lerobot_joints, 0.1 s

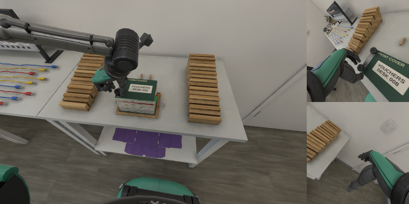R joints 116 105 -84 126 -93 76 -159, 404 -404 257, 1 1 -100, 100 0 1, 96, tips 15 -12 123, 21 106 124, 4 106 125, -13 107 122, -28 104 102. L joints 119 44 -113 125 75 -105 144, 425 192 128, -1 1 -100, -40 -91 -1, 35, tips 15 -22 124, 24 -72 125, 6 -72 125, -10 -40 66, -21 -39 60. Torso joints 223. Base. Head 8 45. Camera 143 11 464, 59 10 -80, 14 -99 -2
{"right_j1.pos": 116.3, "right_j2.pos": 105.3, "right_j3.pos": -84.0, "right_j4.pos": 126.0, "right_j5.pos": -93.0, "right_j6.pos": 76.0, "right_j7.pos": -158.5, "right_grip.pos": 100, "right_thumb_x.pos": 15.0, "right_thumb_y.pos": -12.1, "right_thumb_z.pos": 123.1, "right_index_x.pos": 21.1, "right_index_y.pos": 105.7, "right_index_z.pos": 124.2, "right_middle_x.pos": 4.0, "right_middle_y.pos": 106.3, "right_middle_z.pos": 125.3, "right_ring_x.pos": -12.5, "right_ring_y.pos": 106.7, "right_ring_z.pos": 121.6, "right_little_x.pos": -28.1, "right_little_y.pos": 104.4, "right_little_z.pos": 102.2, "left_j1.pos": 118.6, "left_j2.pos": 43.8, "left_j3.pos": -113.2, "left_j4.pos": 125.2, "left_j5.pos": 75.3, "left_j6.pos": -105.2, "left_j7.pos": 143.6, "left_grip.pos": 37, "left_thumb_x.pos": 14.8, "left_thumb_y.pos": -21.8, "left_thumb_z.pos": 124.0, "left_index_x.pos": 23.8, "left_index_y.pos": -72.0, "left_index_z.pos": 124.9, "left_middle_x.pos": 5.8, "left_middle_y.pos": -72.3, "left_middle_z.pos": 125.3, "left_ring_x.pos": -9.8, "left_ring_y.pos": -40.1, "left_ring_z.pos": 66.1, "left_little_x.pos": -21.5, "left_little_y.pos": -38.9, "left_little_z.pos": 59.6, "t1.pos": 222.9, "forward.pos": 0.0, "left.pos": 0.0, "turn_left.pos": 0.0, "pan.pos": 7.9, "tilt.pos": 45.0}

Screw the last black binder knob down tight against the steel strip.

{"right_j1.pos": 116.3, "right_j2.pos": 105.3, "right_j3.pos": -84.0, "right_j4.pos": 126.0, "right_j5.pos": -92.9, "right_j6.pos": 76.0, "right_j7.pos": -158.5, "right_grip.pos": 100, "right_thumb_x.pos": 14.9, "right_thumb_y.pos": -12.0, "right_thumb_z.pos": 123.1, "right_index_x.pos": 21.1, "right_index_y.pos": 105.6, "right_index_z.pos": 124.3, "right_middle_x.pos": 3.9, "right_middle_y.pos": 106.3, "right_middle_z.pos": 125.3, "right_ring_x.pos": -12.6, "right_ring_y.pos": 106.7, "right_ring_z.pos": 121.6, "right_little_x.pos": -28.2, "right_little_y.pos": 104.3, "right_little_z.pos": 102.2, "left_j1.pos": 118.4, "left_j2.pos": 43.2, "left_j3.pos": -113.1, "left_j4.pos": 124.7, "left_j5.pos": 75.4, "left_j6.pos": -105.2, "left_j7.pos": 143.6, "left_grip.pos": 30, "left_thumb_x.pos": 14.8, "left_thumb_y.pos": -25.3, "left_thumb_z.pos": 124.0, "left_index_x.pos": 23.8, "left_index_y.pos": -69.0, "left_index_z.pos": 124.9, "left_middle_x.pos": 6.8, "left_middle_y.pos": -67.8, "left_middle_z.pos": 125.3, "left_ring_x.pos": -9.8, "left_ring_y.pos": -40.1, "left_ring_z.pos": 66.3, "left_little_x.pos": -20.9, "left_little_y.pos": -38.9, "left_little_z.pos": 58.9, "t1.pos": 222.9, "forward.pos": 0.0, "left.pos": 0.0, "turn_left.pos": 0.0, "pan.pos": 8.0, "tilt.pos": 44.9}
